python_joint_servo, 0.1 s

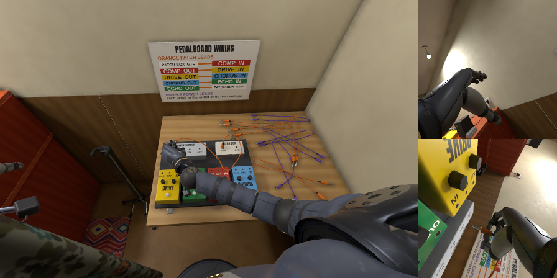R joints 16 14 -46 87 -46 -37 -3, 609 -89 122, 81 -48 -35, 52 85 3, 1, tips 19 34 106, 19 57 108, 7 45 63, -10 43 55, -22 42 51. L joints -5 41 1 139 -11 -40 49, 521 285 436, 87 0 -50, -50 0 -87, 96, tips 15 12 123, 21 -106 124, 4 -106 125, -13 -107 122, -28 -104 102. Torso joints 862. Base. Head -23 51. Camera 121 -30 748, 58 -25 -77, -40 -92 0
right.servo_j([0.271, 0.252, -0.800, 1.510, -0.807, -0.638, -0.051])
right.gripper.move(0.001)
right.move_thumb(0.019, 0.034, 0.106)
right.move_index(0.019, 0.057, 0.108)
right.move_middle(0.007, 0.045, 0.063)
right.move_ring(-0.010, 0.043, 0.055)
right.move_little(-0.022, 0.042, 0.051)
left.servo_j([-0.090, 0.724, 0.020, 2.428, -0.186, -0.704, 0.859])
left.gripper.move(0.096)
left.move_thumb(0.015, 0.012, 0.123)
left.move_index(0.021, -0.106, 0.124)
left.move_middle(0.004, -0.106, 0.125)
left.move_ring(-0.013, -0.107, 0.122)
left.move_little(-0.028, -0.104, 0.102)
torso.move(0.862)
base.move(0.000, 0.000, 0.000)
head.move(-0.406, 0.885)

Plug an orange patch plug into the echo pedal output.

right.servo_j([0.285, 0.246, -0.799, 1.492, -0.798, -0.629, -0.053])
right.gripper.move(0.000)
right.move_thumb(0.020, 0.047, 0.099)
right.move_index(0.021, 0.043, 0.100)
right.move_middle(0.007, 0.045, 0.062)
left.servo_j([-0.090, 0.723, 0.020, 2.429, -0.186, -0.704, 0.859])
